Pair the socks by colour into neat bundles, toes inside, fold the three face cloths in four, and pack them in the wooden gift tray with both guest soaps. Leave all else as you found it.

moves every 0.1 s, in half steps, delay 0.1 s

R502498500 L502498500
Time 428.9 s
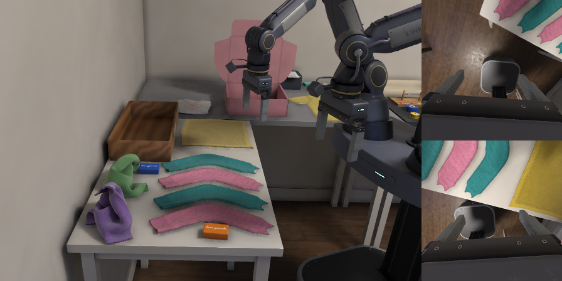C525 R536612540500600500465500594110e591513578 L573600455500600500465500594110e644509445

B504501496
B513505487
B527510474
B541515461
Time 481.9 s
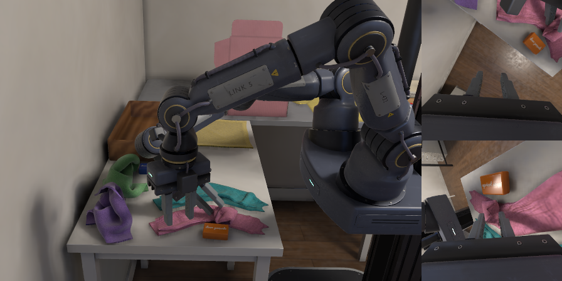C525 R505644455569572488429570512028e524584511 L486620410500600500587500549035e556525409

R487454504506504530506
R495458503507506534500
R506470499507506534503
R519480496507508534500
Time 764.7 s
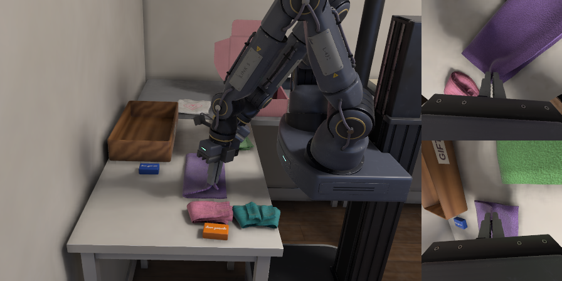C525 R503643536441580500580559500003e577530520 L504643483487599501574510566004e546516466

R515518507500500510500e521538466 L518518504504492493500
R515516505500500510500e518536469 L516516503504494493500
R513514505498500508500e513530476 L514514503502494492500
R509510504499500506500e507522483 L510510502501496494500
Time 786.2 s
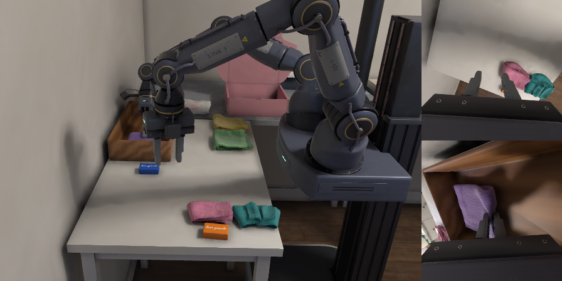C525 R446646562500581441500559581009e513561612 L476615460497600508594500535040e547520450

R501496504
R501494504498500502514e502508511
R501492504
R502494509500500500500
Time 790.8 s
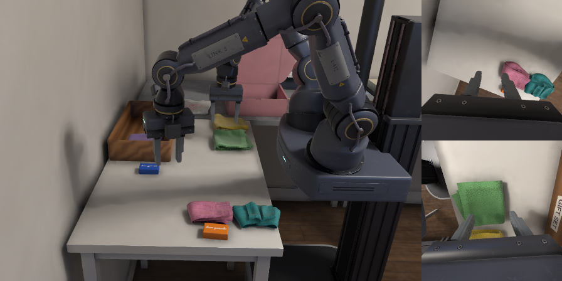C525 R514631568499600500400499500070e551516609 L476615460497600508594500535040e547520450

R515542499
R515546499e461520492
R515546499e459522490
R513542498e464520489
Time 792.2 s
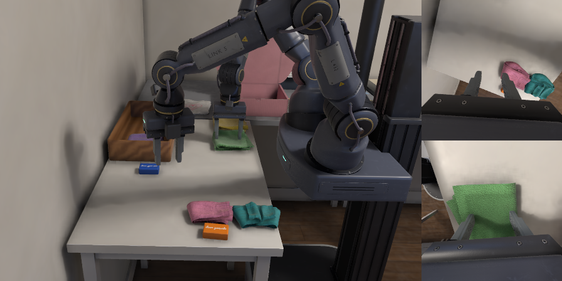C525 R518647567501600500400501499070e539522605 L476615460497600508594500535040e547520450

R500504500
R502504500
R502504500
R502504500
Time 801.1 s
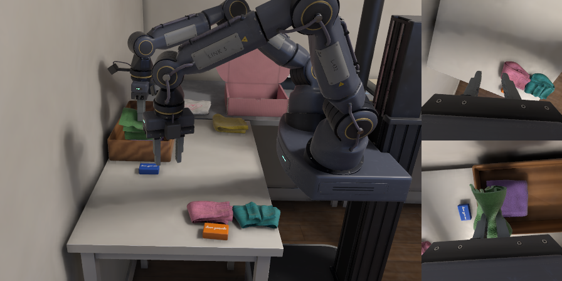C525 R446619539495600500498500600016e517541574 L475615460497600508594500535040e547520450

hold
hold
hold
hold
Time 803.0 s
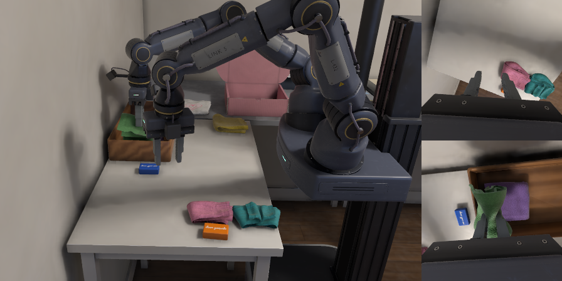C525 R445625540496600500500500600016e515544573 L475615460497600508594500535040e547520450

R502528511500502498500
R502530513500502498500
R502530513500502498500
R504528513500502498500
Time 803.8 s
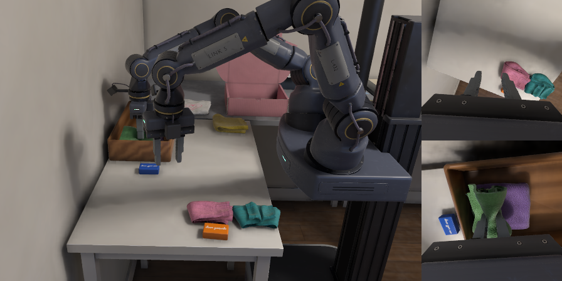C525 R445638545500600501500499600016e512550575 L476615460497600508594500535040e547520450

R503516515e493514515
R504510513e496508509
R502506509e498506502
Re496504497
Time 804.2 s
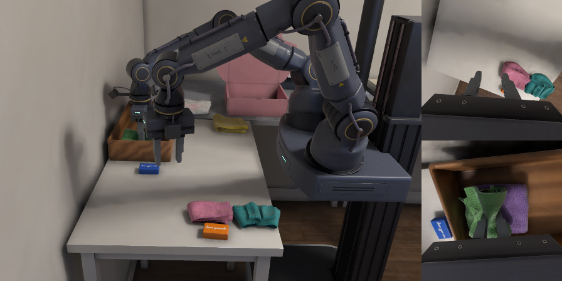C525 R445641548500600500500500600016e511552578 L476615460497600508594500535040e547520450

hold
hold
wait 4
R502502502
hold
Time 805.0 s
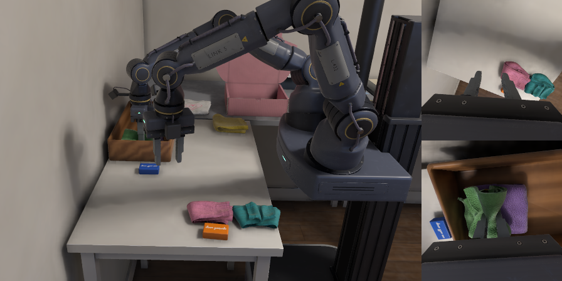C525 R445641548500600500500500600016e511552578 L476615460497600508594500535040e547520450

hold
R502500500500500500510
R502500500500500500506
hold
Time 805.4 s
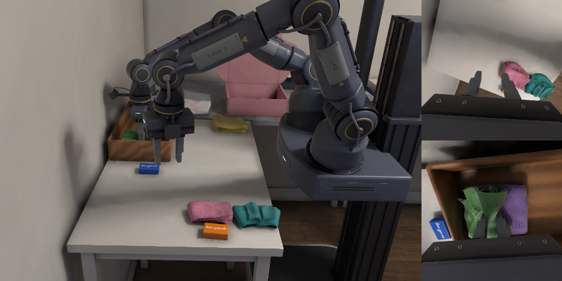C525 R445641548500600500499500600016e511552578 L476615460497600508594500535040e547520450

hold
hold
R502498500500500500500
hold
hold
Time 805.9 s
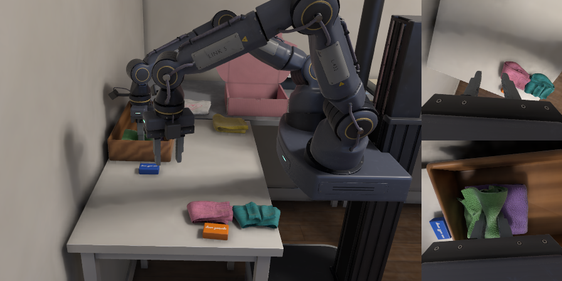C525 R445641548500600500499500600023e511552578 L476615460497600508594500535040e547520450

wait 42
R502500502500500500505
R501500506
R502500509500500500511
R502498509
R503500507500500500505
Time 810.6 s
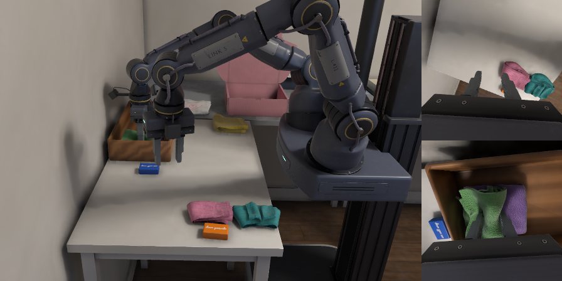C525 R445641548500600500500500600034e511552578 L476615460497600508594500535040e547520450

R502502509
R502502509500500500506
R502500509
R502500509500500500506
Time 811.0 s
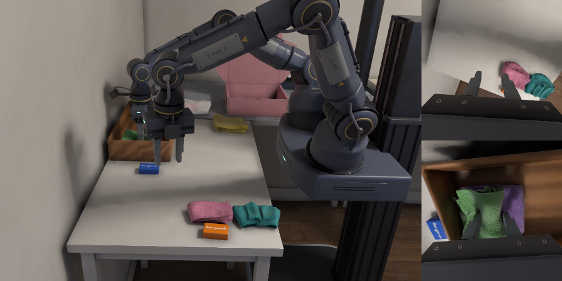C525 R445641550500600500500500600045e511552579 L476615460497600508594500535040e547520450

R502500509
R500500508500500500506
R500502508
R502502509502500500506
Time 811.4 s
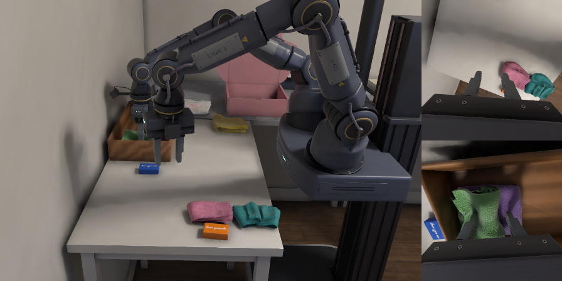C525 R445642551500600500499500600057e511551580 L476615460497600508594500535040e547520450

R502500509
R503498507500500500505
R502500509
R502502509500500500506
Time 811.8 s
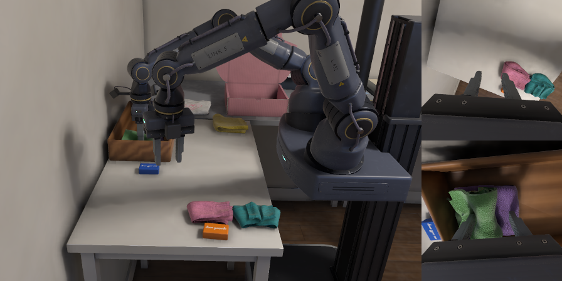C525 R445642553500600500499500600068e511551581 L476615460497600508594500535040e547520450

R500502508
R500500508
R502500509
R502500509
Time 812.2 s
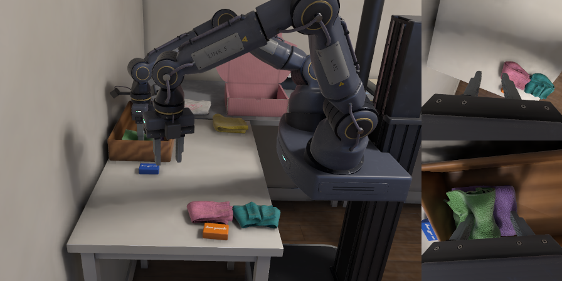C525 R445642554500600500499500600074e511551581 L476615460497600508594500535040e547520450

hold
hold
hold
R502496502502500500500
R502492500504500501500
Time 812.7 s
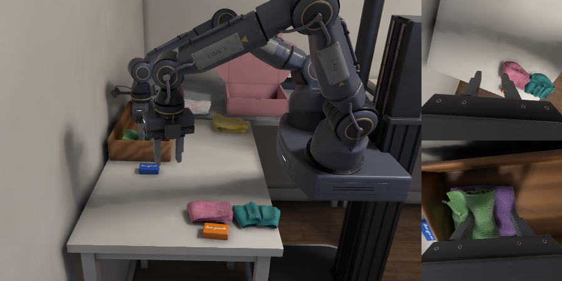C525 R445642555500600500499500600074e511551582 L476615460497600508594500535040e547520450

R502488500508502502500
R500484498510502502497
R499484496512500500500
R499486494512500500496
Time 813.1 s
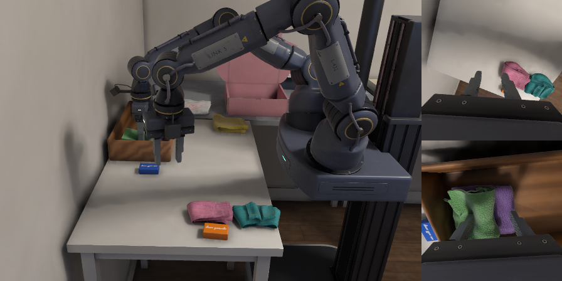C525 R445640555500600505500495600074e512550580 L476615460497600508594500535040e547520450

R502490490512500500500
R502494488510500500500
R503498484510500500500
R503502486508500500497
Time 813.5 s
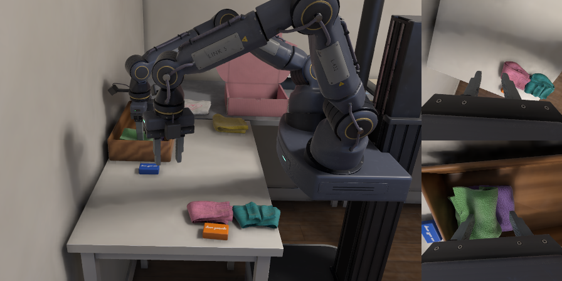C525 R445638553500599513500487599070e512551574 L476615460497600508594500535040e547520450

R502502488510500500500
R502506492512500500500
R501508494510500500500
R503508496508500502497
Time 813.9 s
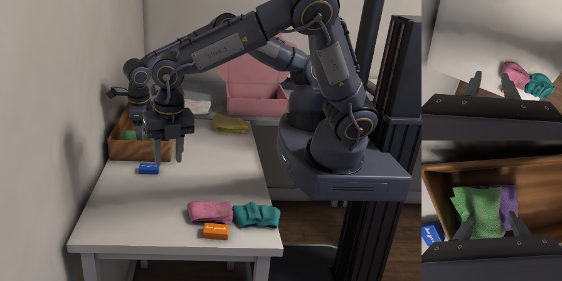C525 R445639550500598520500480598067e512553569 L476615460497600508594500535040e547520450

R502504500506500501500
R502500500504500501495
R502500498504500499500
R503500496506500499495
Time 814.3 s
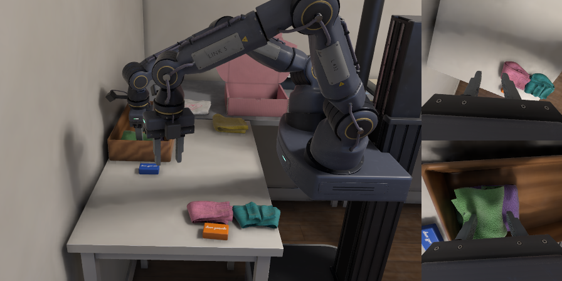C525 R445640549499597525500475597059e511554566 L476615460497600508594500535040e547520450

R503500495
R501500496504500501496
R501500496
R503500496502500500494
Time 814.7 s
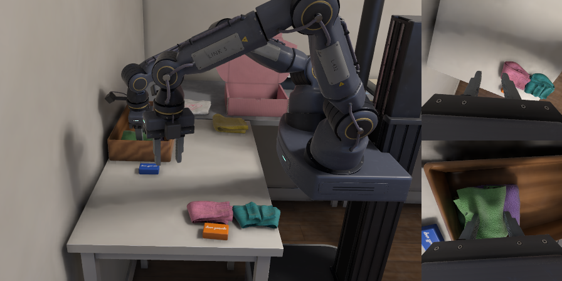C525 R445640548500596528500472596050e511556564 L476615460497600508594500535040e547520450

R503500496
R503502496500500500496
R503502496498500500500
R503502496496500499495
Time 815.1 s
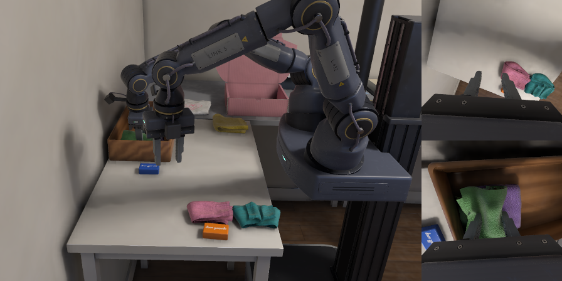C525 R445640547500596529500471596040e511556562 L476615460497600508594500535040e547520450

R501502496494500501500
R500504498492500500497
R502504498490500500500
R502504500487500502497
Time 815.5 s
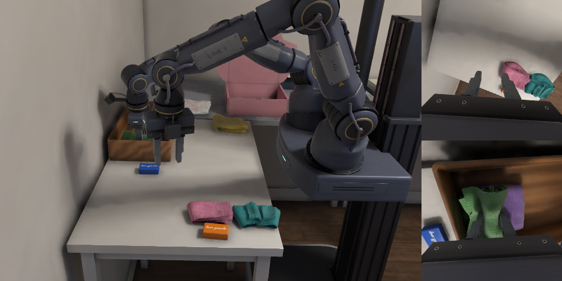C525 R445641546500597525500475597032e511556564 L476615460497600508594500535040e547520450

R502502500485500501500
R502502498486500499500
R502504498486500499500
R502502500487500502500
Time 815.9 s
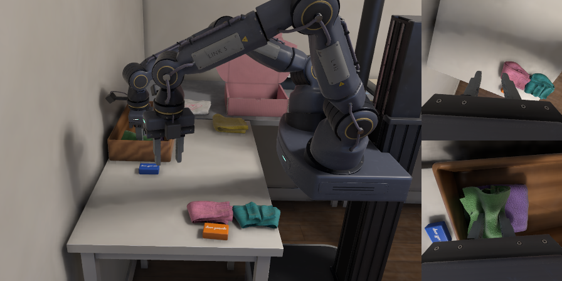C525 R445641546500599516500484599029e511555568 L476615460497600508594500535040e547520450

R502502500490500500500
R502502500492500500500
hold
hold
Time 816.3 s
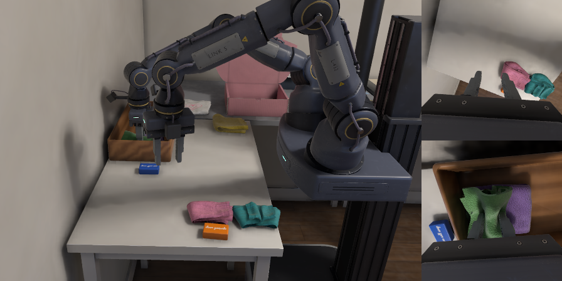C525 R445642545500600508500492600029e511554572 L476615460497600508594500535040e547520450

hold
R502502500498500500500
R502502500494500499500
R502502500492500498500
R502502500492500500500
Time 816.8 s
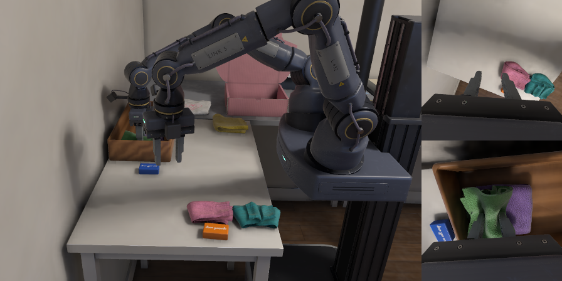C525 R445642545500600506500494600029e511553573 L476615460497600508594500535040e547520450

R502502500490500500500
R502502500490500500500
R502502500492500500500
R502502500494500499500
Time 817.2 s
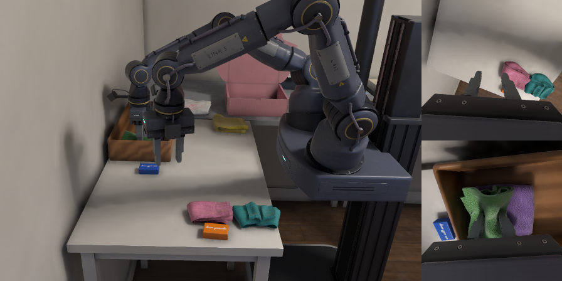C525 R445642545500600499500501600029e511553576 L476615460497600508594500535040e547520450

R502502500496498499500
hold
hold
hold
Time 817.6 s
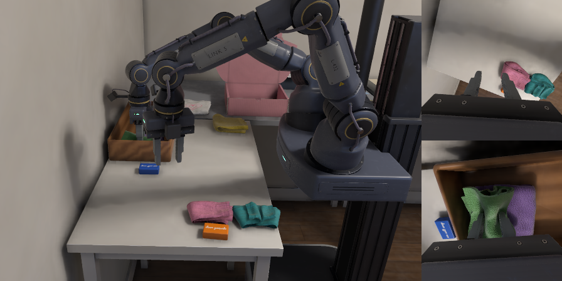C525 R445642545500600496499504600029e510553578 L476615460497600508594500535040e547520450

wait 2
R502504502502500500500
hold
R504504501502500500500
R504504501502500500500
hold
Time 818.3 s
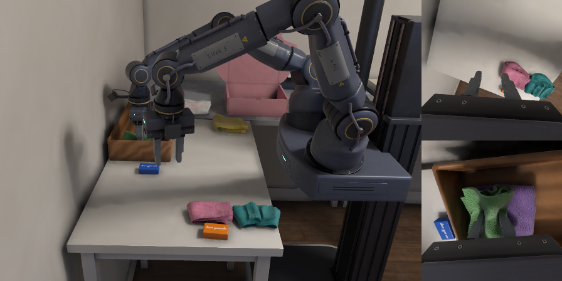C525 R445643545500600497500503600029e510553577 L476615460497600508594500535040e547520450

R502504502502500498504
hold
R502504502502500500508
R503504505
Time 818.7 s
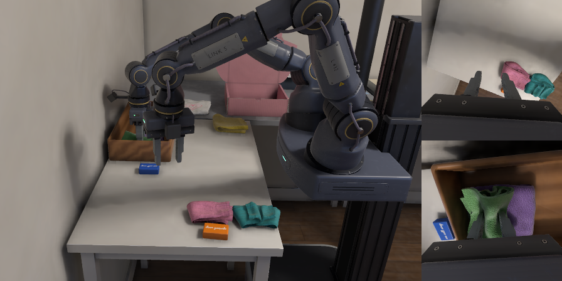C525 R445643545501600498500502600037e510554577 L476615460497600508594500535040e547520450

R503504505500500500504
hold
R503504505500500500504
R503504507
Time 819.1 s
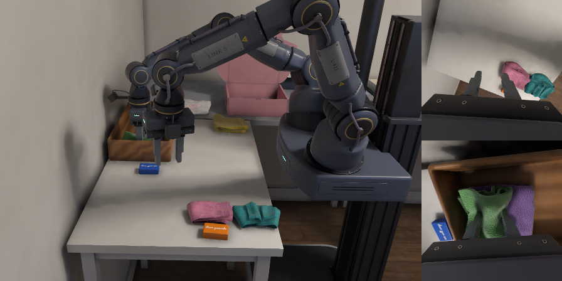C525 R445643546500600498500502600045e510554577 L476615460497600508594500535040e547520450

R503504507
R503504507
R503502507
hold
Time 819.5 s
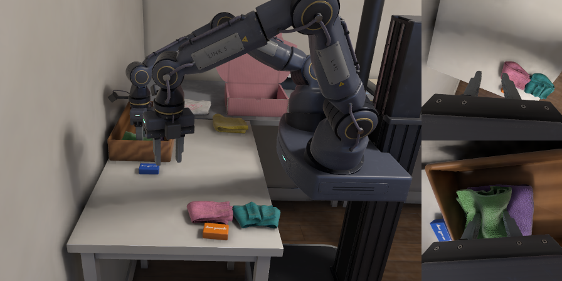C525 R445644547500600498500502600045e510553578 L476615460497600508594500535040e547520450

hold
hold
R501496504 L499498506500502500500
R501486504 L493496513500504500497
R503470505 L485494524500506500500
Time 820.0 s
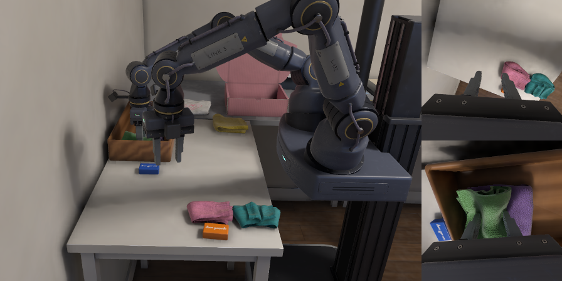C525 R445643547500600498500502600045e510553578 L475615461497600508594500534040e547520450

R503456505498500500500 L477494532502508500500
R503452505496500501500 L471494545502510502500
R502456509494500501500 L465494554502512502500
R504472513490500500500 L465494560502512502497
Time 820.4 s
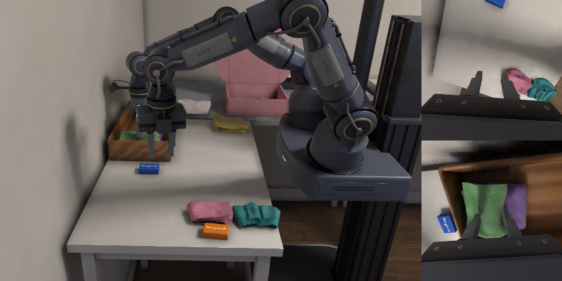C525 R445635548500600496500504600045e512549579 L470614468497599510596500528037e543522452

R502486519484500499500 L469498561501512504495
R504492523480500500500 L471500564503512505500
R503492527475500501500 L471498562503512505500
R502494529473500501500 L476498560504510503500
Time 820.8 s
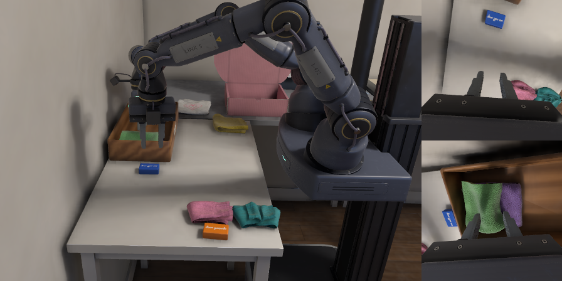C525 R445632552500599484500516599045e514547586 L463613481496599511598502519032e537525457

R502496531471500500500 L478498559501508504500
R503496527473500501500 L478498559501508504500
R503494525473500501500 L478498559503508505497
R504494523474500499500 L479500563504508503500
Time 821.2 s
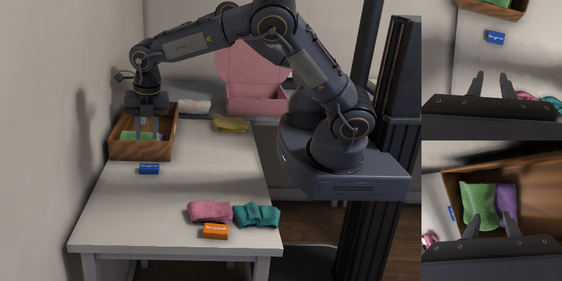C525 R445631558500594465500535594045e515548599 L457613493494599513599504513032e532527462

R504498521476500499500 L481502564504508503496
R505502517476500499500 L481504565503508505500
R505504517477500502500 L481508564503508505500
R505506517477500502500 L483510564503508505500
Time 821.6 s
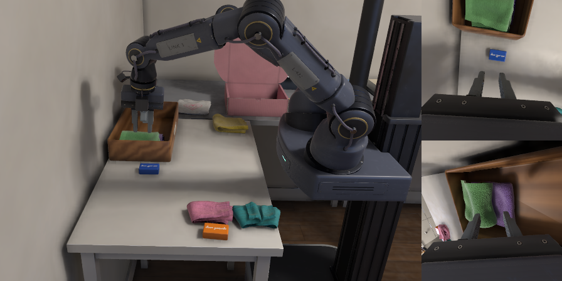C525 R445631562500586449500551586045e516551609 L453614507492598516600506507028e527531468

R503508515478500500497 L483514564501508504500
R504512513478500500500 L485516564501506504500
R504512511480500500500 L485520562501504504497
R505512507482500500500 L486522560503504505500
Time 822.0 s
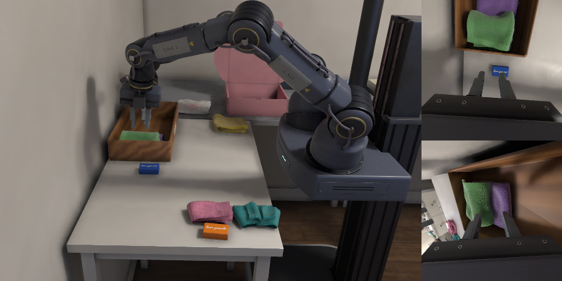C525 R446633565500577436500564577042e517557617 L449618520491598517600509502025e522536476

R504514501482500500500 L488526559
R504516499484500499500 L489534555
R505516497488500500500 L490542549
R503514496492500500497 L492542539
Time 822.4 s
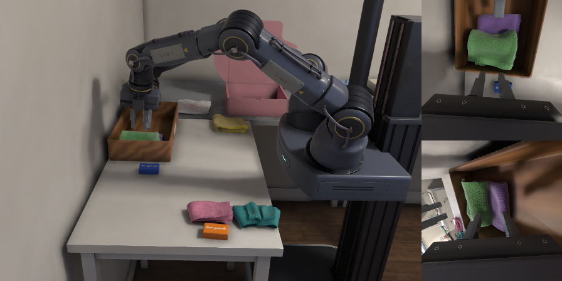C525 R446637566500568427500573568042e517564621 L446624532490598518599510501025e518542484

R503512496492500500497 L496538530
R502508498494500501497 L498528522
R504506499 L500518512
L501506504
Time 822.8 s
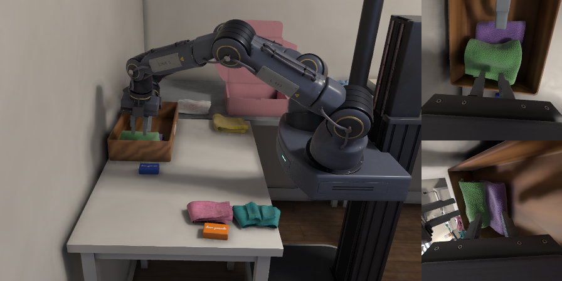C525 R446639566500565424500576565039e517568623 L445632539490598518599510501025e515548489

hold
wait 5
R501498494 L503498496
hold
hold
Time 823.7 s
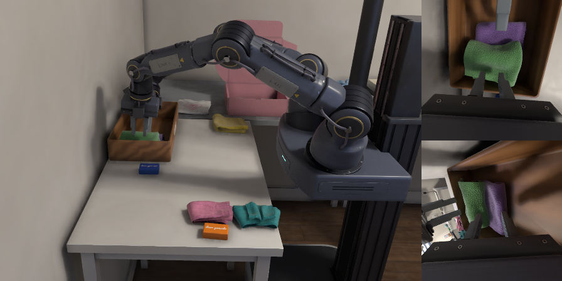C525 R446639565500565424500576565039e517569623 L445632539490598518599510501025e514548490

hold
L501500496
L501504496
L501512496498500498500
L500520498
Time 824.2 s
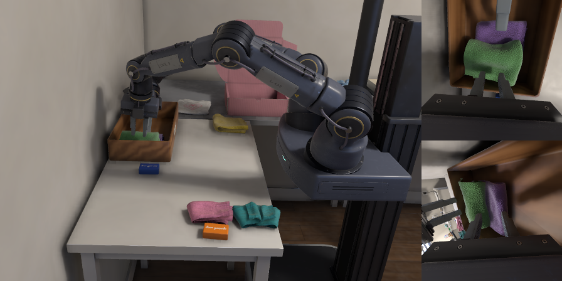C525 R446639565500565424500576565039e517569623 L444633538490598518599510501025e514549489

L500524498499500496500
L501526496499500496500
L501524496499500496500
L501522496
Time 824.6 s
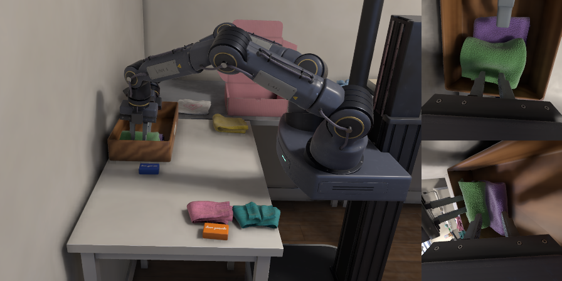C525 R446639565500565424500576565039e517569623 L444637538493598517600507501025e512553491

L501514496498500498500
L501508496
hold
hold
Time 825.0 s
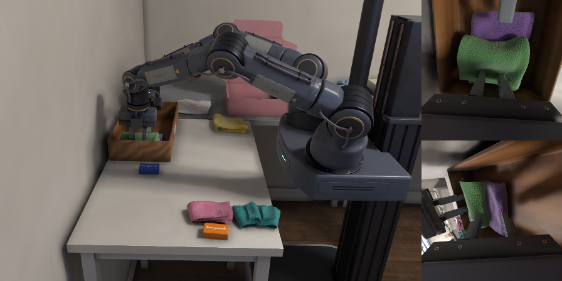C525 R446639565500565424500576565039e517569623 L444641538494599516600505501025e511556492

hold
L502500498
L502502498
L502504500
L502504500
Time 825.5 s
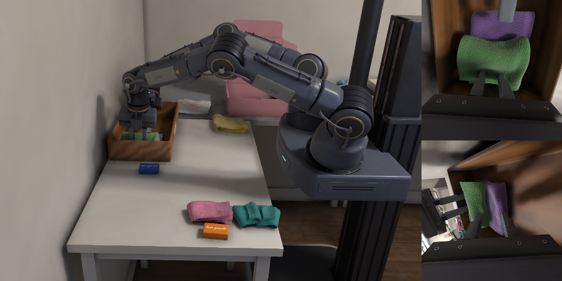C525 R446639565500565424500576565039e517569623 L444642538494599516600505501025e511556492

L502504498
L502506498
L502506498
L502506498500502502500
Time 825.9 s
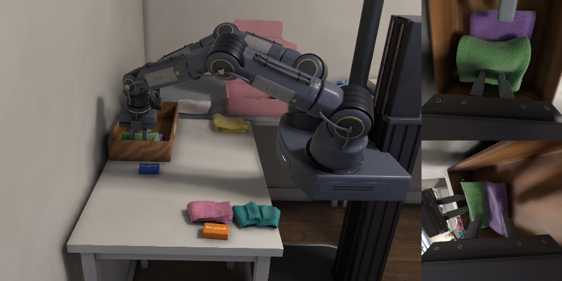C525 R446639565500565424500576565039e517569623 L444643538494599516600505501025e511556492

L502504498
L502506498
L502506498
L502506498
